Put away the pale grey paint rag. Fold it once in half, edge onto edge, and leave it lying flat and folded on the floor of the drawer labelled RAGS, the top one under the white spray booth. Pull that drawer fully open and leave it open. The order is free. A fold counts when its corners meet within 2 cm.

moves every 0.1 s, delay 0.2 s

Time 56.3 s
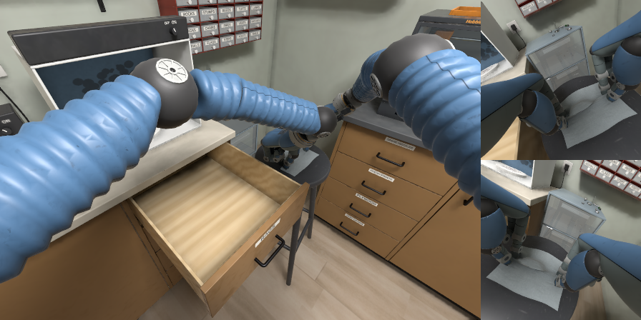C540 R574642441490599489429501571000t527563699i530587701m511569609r481566597e574529338 L545643411511599510570499429000t528442699i532419700m511430607r482434595e471536328

R499461498m500501496r500501496 L498461497m500498497
R499449498m500502497r500502497 L497451496t500479493i502519493r500498498
R498443497m500502498 L496445496t500480493i502518493
R496443496 L495444495t501477492i503520492
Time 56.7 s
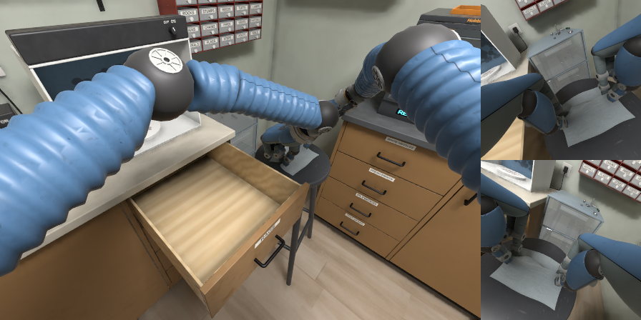C540 R574636440490599489429500571000t527565699i531590702m511570603r481567592e573525337 L544636410511599510570500429000t528442699i532419700m511429602r481432591e469531327

R494444494 L494445494t502474492i504521492
R492450492 L492450492t501473491
R492456491 L492456491
R492464492 L492464492r500500501
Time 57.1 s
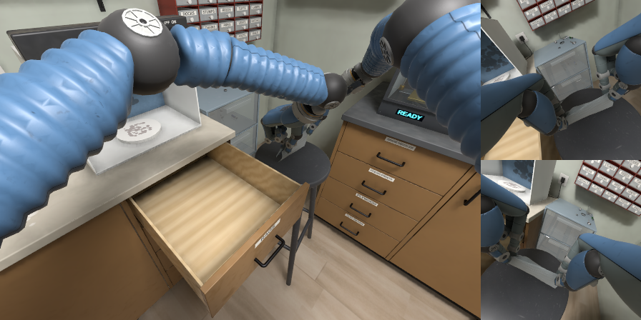C540 R574618439490599490429500571000t528565699i531590702m511572601r481569590e570513334 L543618409511599511570500429000t528444699i531421699m511428601r481431589e466519326

R494471493 L493472494
R495481495 L496482495
hold
L498496498t500476493i500518493
